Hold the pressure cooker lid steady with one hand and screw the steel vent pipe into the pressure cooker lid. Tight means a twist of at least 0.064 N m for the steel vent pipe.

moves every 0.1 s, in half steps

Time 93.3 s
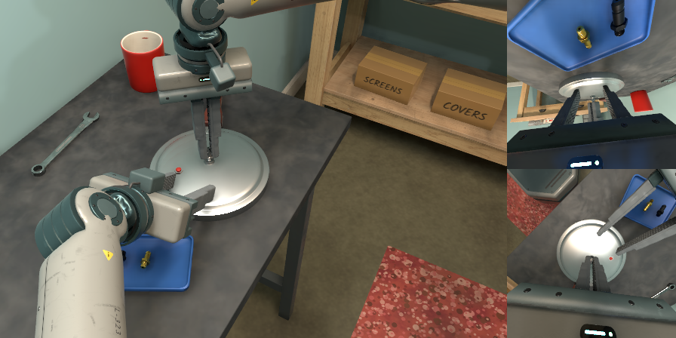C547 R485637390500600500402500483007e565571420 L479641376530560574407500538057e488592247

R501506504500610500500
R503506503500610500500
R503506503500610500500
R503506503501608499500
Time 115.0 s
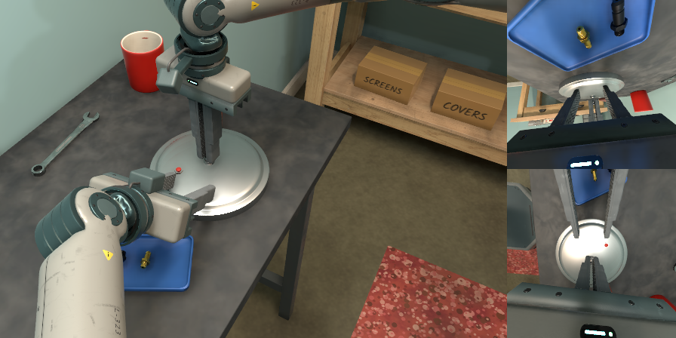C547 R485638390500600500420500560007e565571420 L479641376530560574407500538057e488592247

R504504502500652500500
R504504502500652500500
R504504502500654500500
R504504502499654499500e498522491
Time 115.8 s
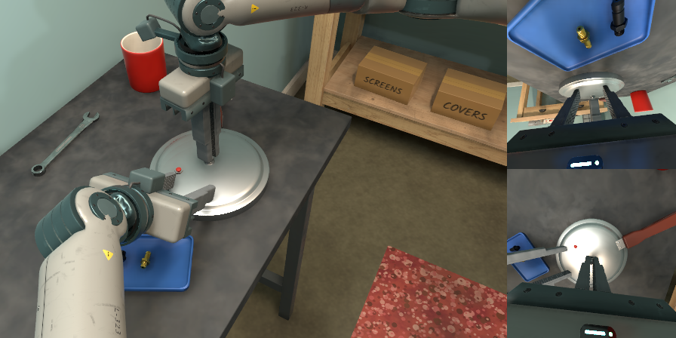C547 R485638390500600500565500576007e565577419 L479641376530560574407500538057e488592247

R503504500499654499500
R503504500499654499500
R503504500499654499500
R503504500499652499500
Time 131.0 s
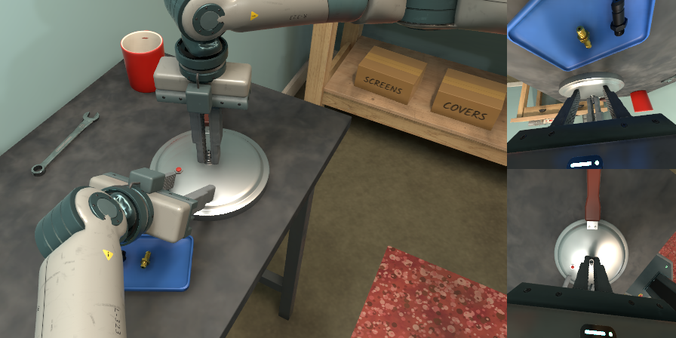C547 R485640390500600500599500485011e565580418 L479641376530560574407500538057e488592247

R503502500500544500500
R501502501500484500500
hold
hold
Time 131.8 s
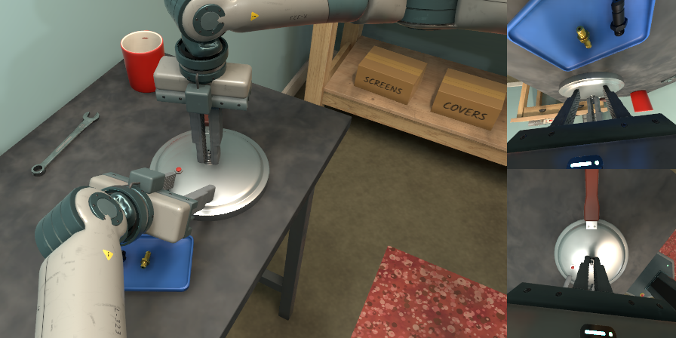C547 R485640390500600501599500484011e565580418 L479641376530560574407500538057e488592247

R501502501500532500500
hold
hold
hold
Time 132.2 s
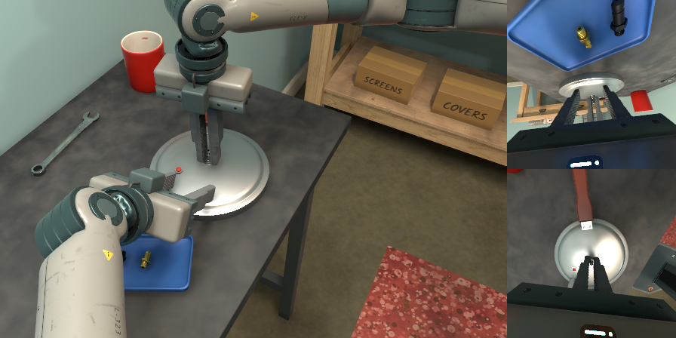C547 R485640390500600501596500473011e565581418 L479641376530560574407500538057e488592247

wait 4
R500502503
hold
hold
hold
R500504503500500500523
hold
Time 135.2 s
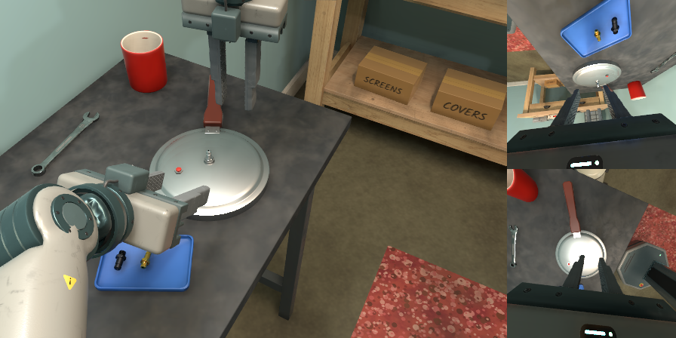C547 R496615396500600501596500473034e573562430 L479622359530562573407500537057e485580229

hold
hold
hold
hold
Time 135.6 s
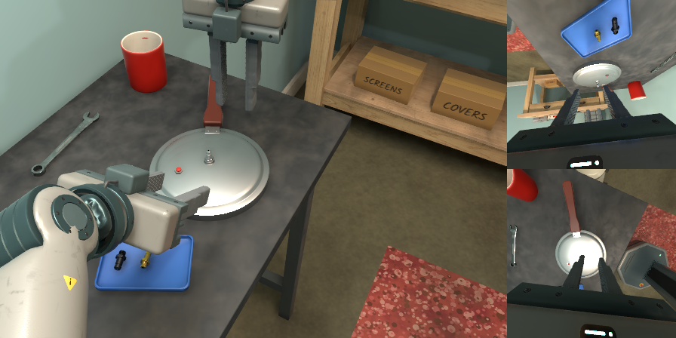C547 R496615396500600501596500473034e573562430 L479622359530562573407500538057e485580229

hold
hold
hold
hold
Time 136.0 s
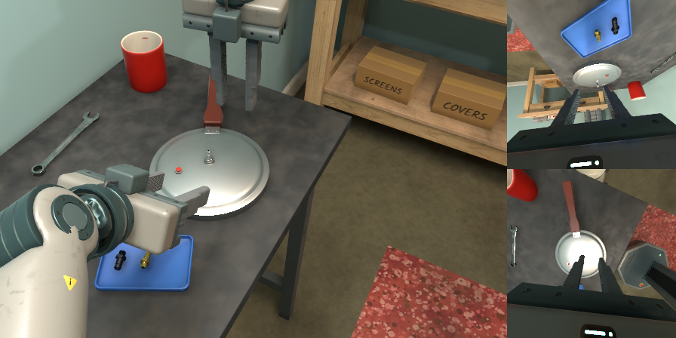C547 R496615396500600501596500473034e573562430 L479622359530562573407500538057e485580229

done
